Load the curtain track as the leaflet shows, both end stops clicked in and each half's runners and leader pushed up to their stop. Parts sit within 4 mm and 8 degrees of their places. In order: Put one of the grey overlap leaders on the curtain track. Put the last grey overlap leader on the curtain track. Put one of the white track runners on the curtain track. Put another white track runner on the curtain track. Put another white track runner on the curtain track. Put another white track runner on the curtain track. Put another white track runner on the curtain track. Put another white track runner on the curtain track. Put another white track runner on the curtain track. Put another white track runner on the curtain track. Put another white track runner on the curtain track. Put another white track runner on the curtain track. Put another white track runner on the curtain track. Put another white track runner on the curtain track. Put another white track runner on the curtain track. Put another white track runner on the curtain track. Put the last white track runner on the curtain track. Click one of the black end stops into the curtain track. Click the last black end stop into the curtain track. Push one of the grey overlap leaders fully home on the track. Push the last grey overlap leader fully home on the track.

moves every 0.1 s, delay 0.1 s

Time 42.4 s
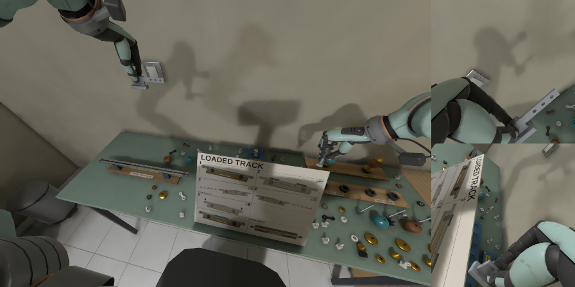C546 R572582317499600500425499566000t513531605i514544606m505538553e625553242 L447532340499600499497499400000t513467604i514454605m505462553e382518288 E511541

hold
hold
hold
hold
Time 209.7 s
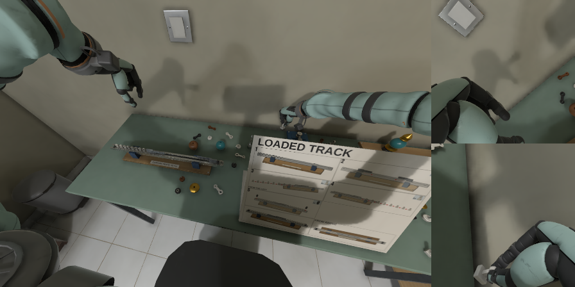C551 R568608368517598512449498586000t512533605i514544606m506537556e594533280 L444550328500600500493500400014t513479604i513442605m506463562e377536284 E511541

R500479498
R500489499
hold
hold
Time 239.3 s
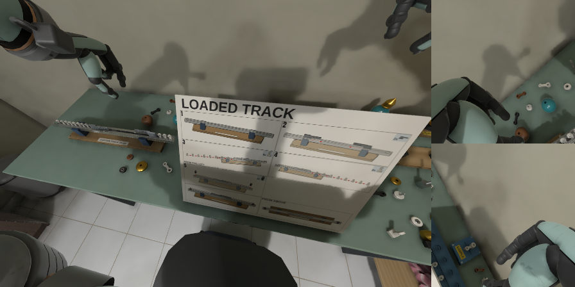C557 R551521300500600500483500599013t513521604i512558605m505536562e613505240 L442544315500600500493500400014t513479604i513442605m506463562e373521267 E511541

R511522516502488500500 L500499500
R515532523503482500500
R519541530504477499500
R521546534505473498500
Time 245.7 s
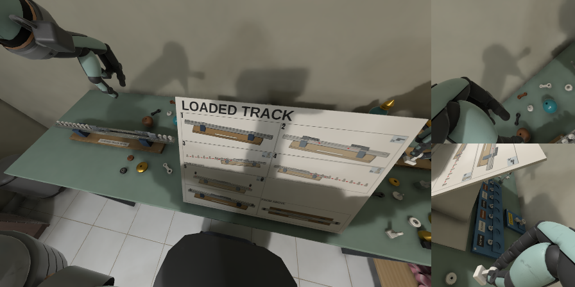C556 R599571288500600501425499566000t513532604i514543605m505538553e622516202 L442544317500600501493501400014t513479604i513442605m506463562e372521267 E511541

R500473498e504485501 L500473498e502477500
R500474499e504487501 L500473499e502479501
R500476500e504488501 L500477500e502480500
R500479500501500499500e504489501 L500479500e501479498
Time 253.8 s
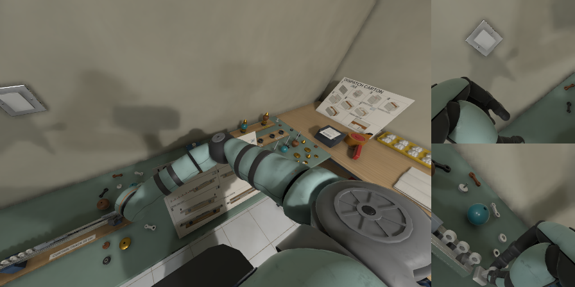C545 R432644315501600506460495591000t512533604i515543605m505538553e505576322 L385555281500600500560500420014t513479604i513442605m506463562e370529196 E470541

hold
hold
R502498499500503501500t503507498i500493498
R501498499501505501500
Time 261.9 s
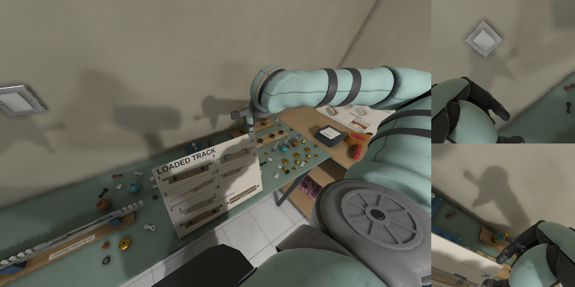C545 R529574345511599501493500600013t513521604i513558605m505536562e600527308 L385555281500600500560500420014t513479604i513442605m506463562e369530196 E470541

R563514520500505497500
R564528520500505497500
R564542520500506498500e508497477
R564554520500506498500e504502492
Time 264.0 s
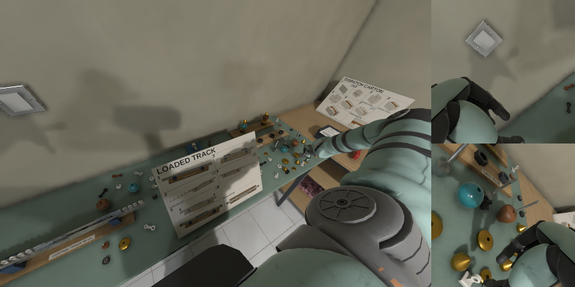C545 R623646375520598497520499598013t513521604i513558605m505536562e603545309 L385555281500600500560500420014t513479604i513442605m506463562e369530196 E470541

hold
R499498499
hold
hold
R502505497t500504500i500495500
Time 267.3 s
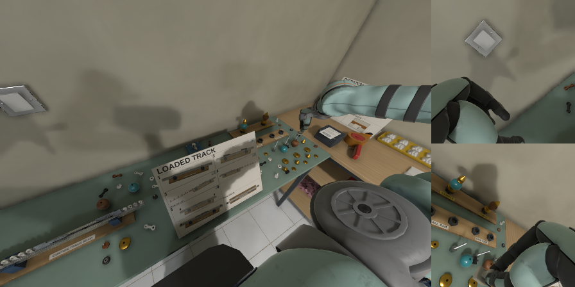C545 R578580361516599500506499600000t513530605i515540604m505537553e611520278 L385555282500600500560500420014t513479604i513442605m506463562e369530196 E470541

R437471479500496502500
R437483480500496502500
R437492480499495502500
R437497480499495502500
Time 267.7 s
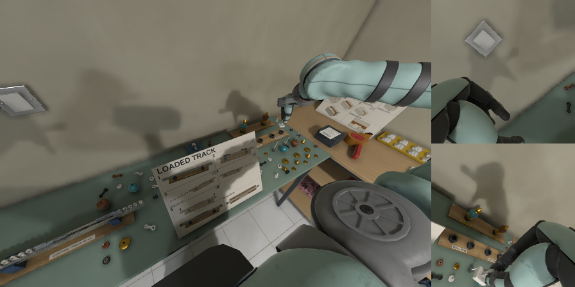C545 R554570353514599501501499600000t513530605i515540604m505537553e609521286 L385555282500600500560500420014t513479604i513442605m506463562e369530197 E470541

R437499480500495503500
R437499480500495503500e463518560
R437499480500496502500e452513559
R437498480500496502500
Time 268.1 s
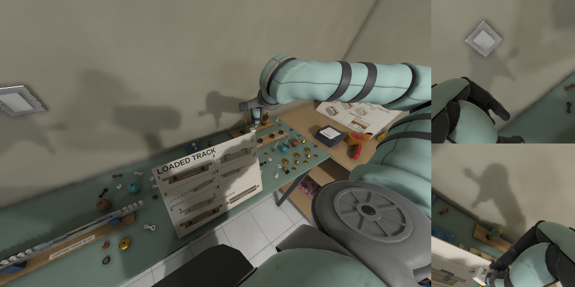C545 R527570344511599501493500600000t513530605i515540604m505537553e598527310 L385555281500600500560500420014t513479604i513442605m506463562e369530196 E470541

R437498479500495502500
R438498479500495502500
R439499479500495502500
R439499479500495503500e432497517
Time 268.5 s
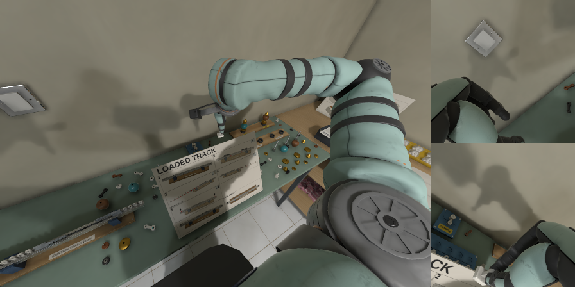C545 R496569335509600502486500599000t513530605i515540604m505537553e564527332 L385555281500600500560500420014t513479604i513442605m506463562e370529196 E470541

R438499479500495503500e433499511
R439503479500495503500t503511497i500497499e435500504
R439509480501495503500e436509500
R438522481501496503500e436522497 Le500501501
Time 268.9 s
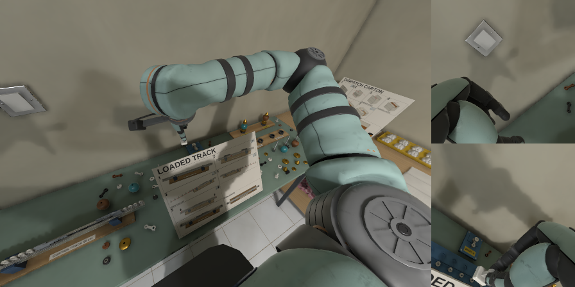C545 R468571326507600503478498598000t513531605i514541605m505537553e534527334 L385555281500600500560500420014t513479604i513442605m506463562e370530196 E470541

R439538481500496502500i501494498e438538494
R443551482500495503500
R449561483500495503500
R462567487500495503500
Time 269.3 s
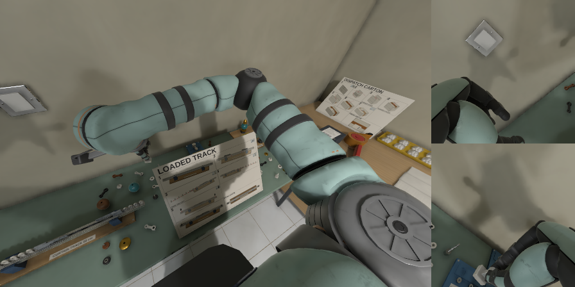C545 R442589318505600504472497596000t514531605i514542605m505537553e509545330 L385555281500600500560500420014t513479604i513442605m506463562e370529196 E470541

R476567492500495504500
R488567496500495504500
R498568499500495503500
R502564501500495503500
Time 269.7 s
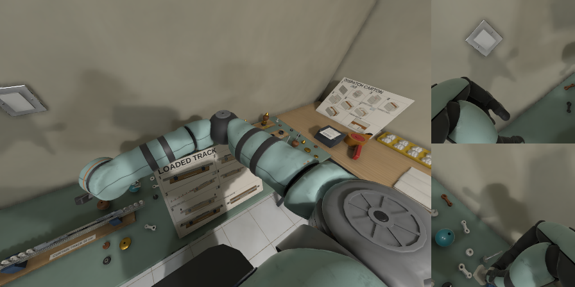C545 R432615315503600505466496594000t514531605i514542605m505537553e505563326 L385555281500600500560500420014t513479604i513442605m506463562e370529196 E470541

R503557501500496502500
R503545501500497502500
R503530501501498501500
R503516501501498501500
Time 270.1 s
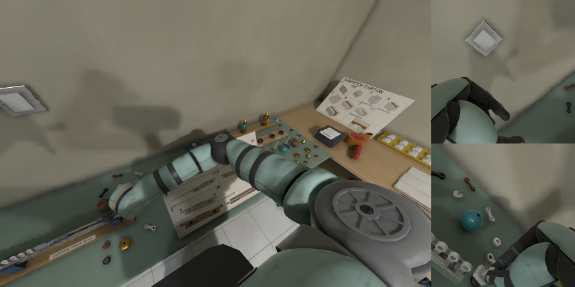C545 R431639314500600505461495592000t514531605i514542605m505537553e507578322 L385555281500600500560500420014t513479604i513442605m506463562e370529196 E470541

R502505500500499501500t500510497
R502500500
hold
hold
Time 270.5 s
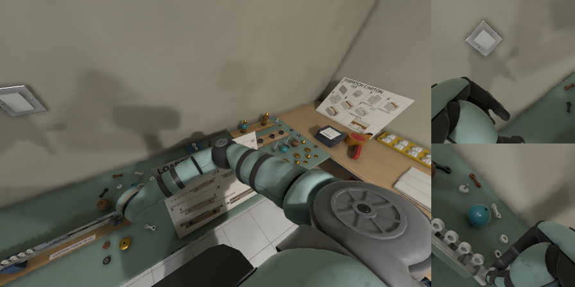C545 R432644315499600506459494591000t513532605i514542605m505537553e507581321 L385555281500600500560500420014t513479604i513442605m506463562e370529196 E470541

hold
hold
R503498500
hold
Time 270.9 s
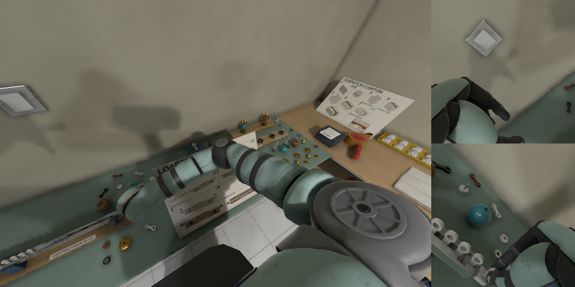C545 R432644315499600506459494591000t513532605i514542605m505537553e508581321 L385555281500600500560500420014t513479604i513442605m506463562e370529196 E470541

hold
hold
R500499499498503500500
R499498499496505501500
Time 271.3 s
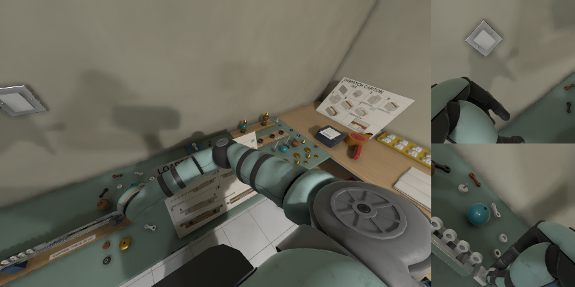C545 R432644315499600505460495591000t513532605i514542605m505537553e508581321 L385555281500600500560500420014t513479604i513442605m506463562e370529196 E470541

R498498498
R497498497499501500500
R496498497
R496498497
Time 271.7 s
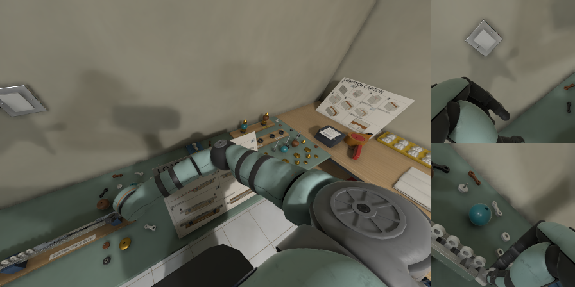C545 R430644314499600502464498593000t513532605i514542605m505537553e507581320 L385555281500600500560500420014t513479604i513442605m506463562e370529196 E470541

hold
hold
hold
R500499499500500501500
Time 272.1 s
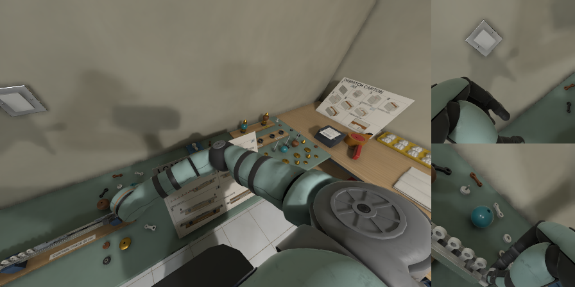C545 R429644313499600502464498593000t512532605i514542605m505537553e505581320 L385555281500600500560500420014t513479604i513442605m506463562e370529196 E470541

R498499498501500501500
R496498496
R495498495t503510497
R496498496
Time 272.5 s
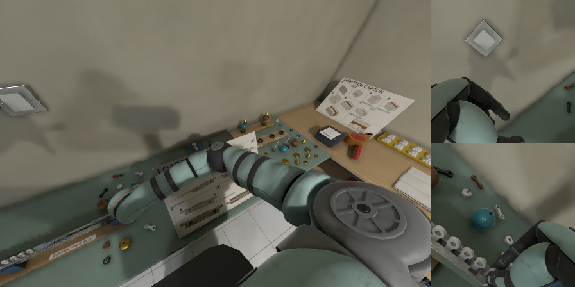C545 R428644312498600503464497593000t513532605i514542605m505537553e504582318 L385555281500600500560500420014t513479604i513442605m506463562e370529196 E470541

R497498497
hold
hold
hold
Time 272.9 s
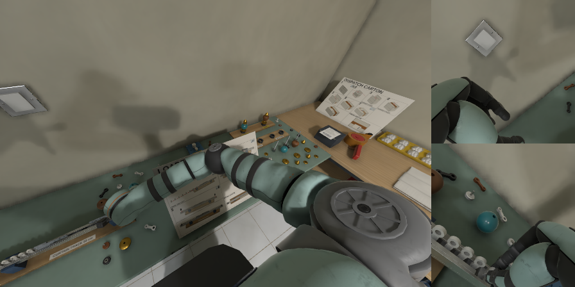C545 R426644311499600503464497593000t513532605i514542605m505537553e503582317 L385555281500600500560500420014t513479604i513442605m506463562e370529196 E470541

hold
Rt501509497i501494498
R501498500t500504499i500497499
Rt500499500i500501500
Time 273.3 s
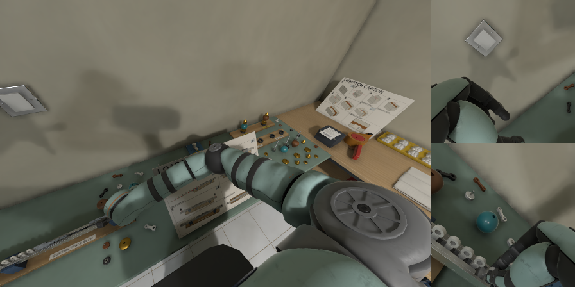C545 R426644311498600503464497593000t513532605i514542605m505537553e503582317 L385555281500600500560500420014t513479604i513442605m506463562e370529196 E470541

hold
Rt501499500i500502501
Rt500499500i499503501
Rt500497499i499506500
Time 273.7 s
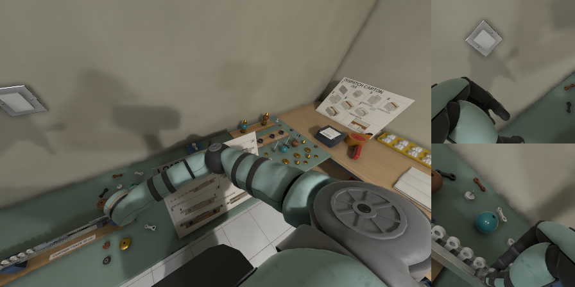C545 R426644312498600503464497593000t513529605i514543606m505537553e503582317 L385555281500600500560500420014t513479604i513442605m506463562e370529196 E470541

Rt500491499i498514499m500499504
Rt500490499i499514499m500500505
Rt500494500m500499504
Ri500505500m500500502
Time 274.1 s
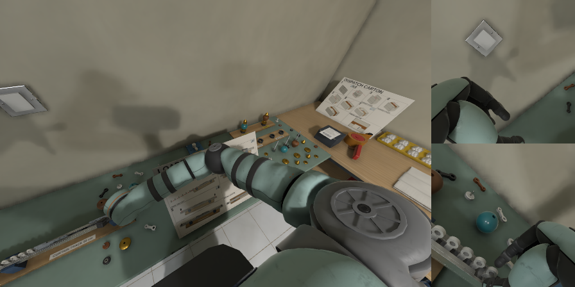C545 R426644312498600503464497593013t513520604i513556605m505537557e503582317 L385555281500600500560500420014t513479604i513442605m506463562e370529196 E470541

Rm500500502
Rt500501500
R502493499m500500502
R502487499m500500502
R501474500m500500502e499487507
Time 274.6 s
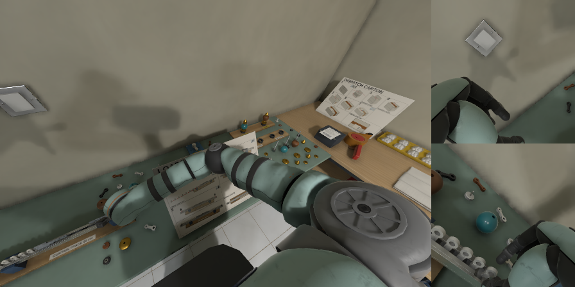C545 R426642311498600503464497593014t513521604i513558605m505537560e503581318 L385555281500600500560500420014t513479604i513442605m506463562e370529196 E470541

R501460500m500500502e498479510
R501448500m500500502e499474511
R501439500e498469510
R506436501500498500500e502465512
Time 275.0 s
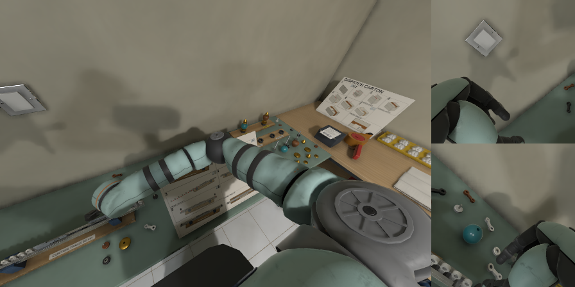C545 R426626311498600503464497593013t513521604i513558605m505536562e503573321 L385555281500600500560500420014t513479604i513442605m506463562e370529196 E470541

R513436503500496500500
R525435507501491500500
R539435512501485500500
R552440517501480500500
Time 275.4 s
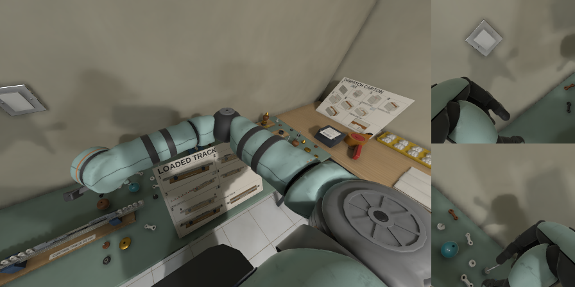C545 R432599313497600503457496590013t513521604i513558605m505536562e508557329 L385555281500600500560500420014t513479604i513442605m506463562e370529196 E470541

R560447519502477500500e573488522
R564460520503476500500e579502514
R564475521503476500500e583512504
R564487521503476499500e585519494
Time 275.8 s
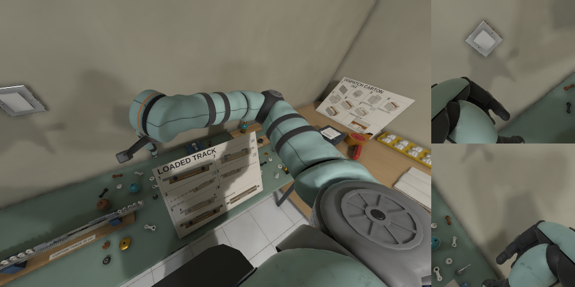C545 R459576322494600505427492568013t513521604i513558605m505536562e548553338 L385555281500600500560500420014t513479604i513442605m506463562e370529196 E470541

R564494521503476499500e585520482
R564499520503475499500e583518472
R564500520503475499500e577511463
R563500520503476499500e566507459
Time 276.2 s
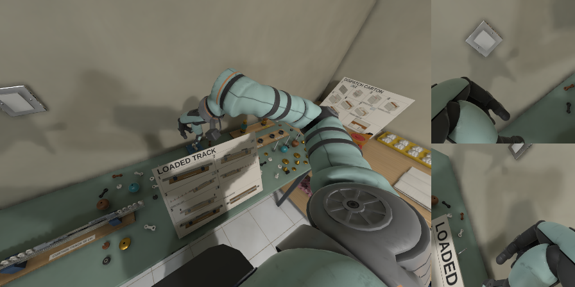C545 R483573330492599507409490540013t513521604i513558605m505536562e575559331 L385555281500600500560500420014t513479604i513442605m506463562e370529195 E470541

R563499521504476499500e553507459
R563505521504475498500e538515464
R563512521504475498500e526522469
R563525521504476498500e518529472
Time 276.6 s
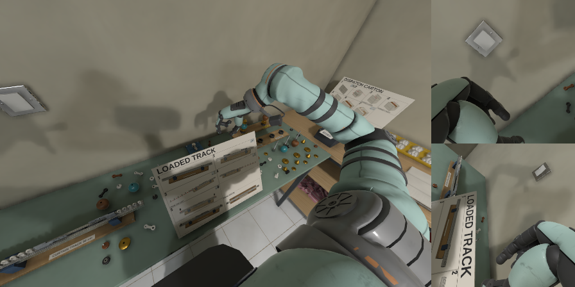C545 R513575341490599510401490499013t513521604i513558605m505536562e601567311 L385555281500600500560500420014t513479604i513442605m506463562e369529196 E470541

R563540521504476498500e512531474
R564553521505476497500e507530477
R564561520505476497500e503526481
R559565518504478497500e498524487
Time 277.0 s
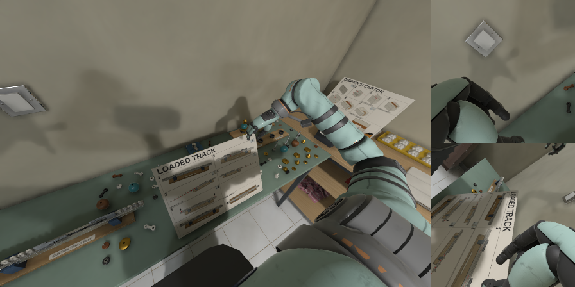C545 R537591349487598512406492467013t513521604i513558605m505536562e605577302 L385555281500600500560500420014t513479604i513442605m506463562e369529196 E470541

R552566515504481497500e493523493
R539567511504485497500e488526496
R525566506503490497500e483530497
R513561502e480531496
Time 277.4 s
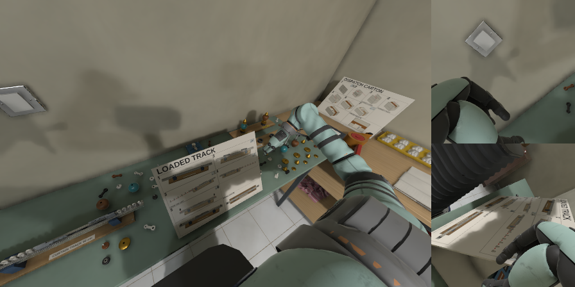C545 R558619356485598514419496441013t513521604i513558605m505536562e602588298 L385555281500600500560500420014t513479604i513442605m506463562e369529196 E470541

R505554499500499498500e479529496
R502541498
R500526498
R500512498
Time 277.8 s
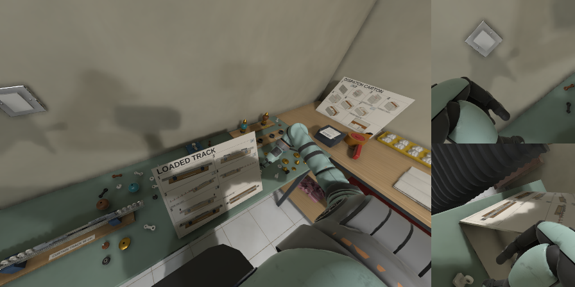C545 R562643357485598514422497437013t513521604i513558605m505536562e593601296 L385555281500600500560500420014t513479604i513442605m506463562e369529196 E470541

hold
R501500499
hold
R500499499t500501500i500498500
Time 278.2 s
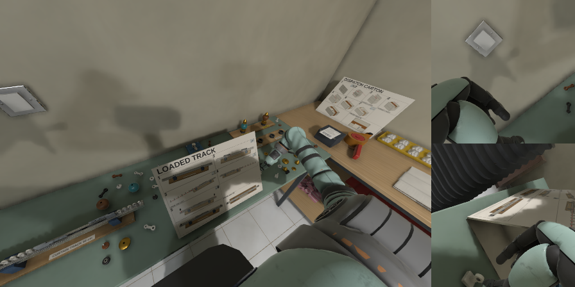C545 R562646357486598514422498438013t513521604i513558605m505536562e592602296 L385555281500600500560500420014t513479604i513442605m506463562e369529196 E470541

R499504500t500505500i500495500
R497511501501501500500i500495500
R496514502i500494500
R497514502501501500500t499504500i500494500
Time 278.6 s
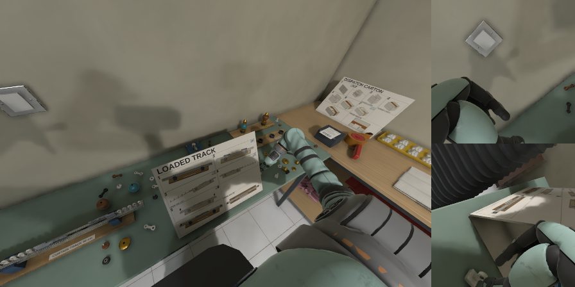C545 R561650358486598515421498438007t513525604i513553606m505536562e590604297 L385555281500600500560500420014t513479604i513442605m506463562e369529196 E470541

R498511501t500504500i501494500
R499507500t500504500i501494500
R499503500t500504500i501494499
Rt500504500i501495499
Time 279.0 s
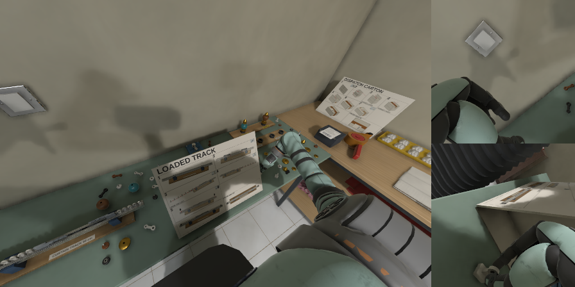C545 R561654358486598515421499439000t513529604i514547606m505536562e588605297 L385555281500600500560500420014t513479604i513442605m506463562e369529196 E470541

R500498499t499504500
Rt500502499
Rt501505498i501494498m500500498
Rt501507497i501492497m500500497
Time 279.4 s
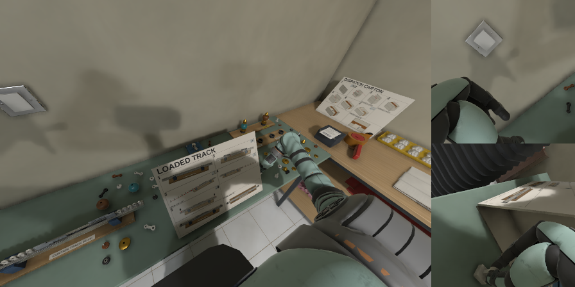C545 R560654358486598516421499439000t513531605i514544606m505536562e587605297 L385555281500600500560500420014t513479604i513442605m506463562e369529196 E470541

hold
Rt501507498i501493497m500500497
hold
R499499499m500500497
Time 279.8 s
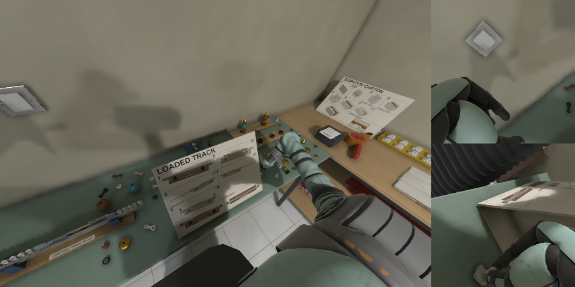C545 R560654358486598516421499439000t513532604i515542605m505537559e587605297 L385555281500600500560500420014t513479604i513442605m506463562e369529196 E470541

hold
hold
R500492499m500500498
R500482499
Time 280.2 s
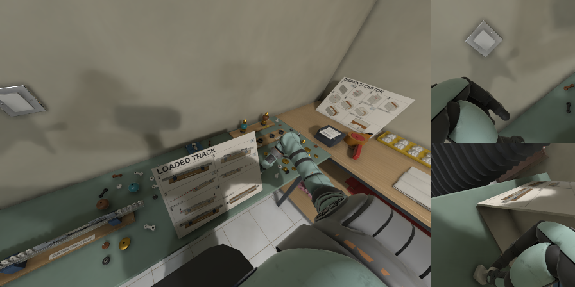C545 R560655358486598516421499439000t513532604i515542605m505537556e587606297 L385555281500600500560500420014t513479604i513442605m506463562e369529196 E470541

R500469499
R501456499m500501498e517483502
R501445498e520476504
R500437499
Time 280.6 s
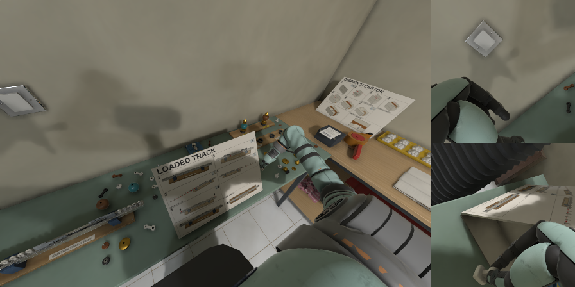C545 R560639358487598516421499439000t513532604i515542605m505537554e595597297 L385555281500600500560500420014t513479604i513442605m506463562e369529196 E470541

R500434499
R499434499
R493435497499503501500e514463508
R484434494499507502500e511466507
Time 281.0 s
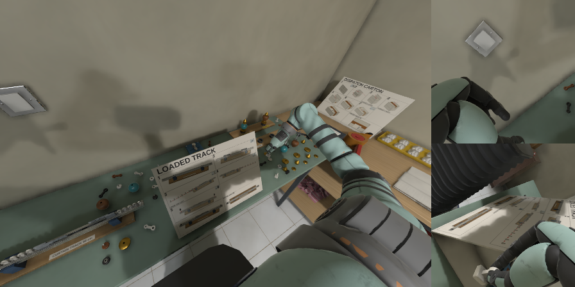C545 R560614358487598516421500439000t513532604i515542605m505538553e603584300 L385555281500600500560500420014t513479604i513442605m506463562e369529196 E470541

R470434489498512502500e508468507
R456435484496518502500e503471509
R444440481495523502500
R437448478496525503500
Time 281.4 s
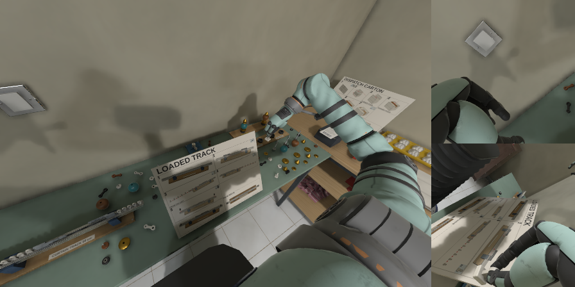C545 R544583353489598515409497458000t513532604i515542605m505538553e606566305 L385555281500600500560500420014t513479604i513442605m506463562e369529196 E470541

R435463477496527504500
R434477477496528504500e490476516
R434488478496527503500e483475522
R434495478497527503500t502508498m500500499e474480529
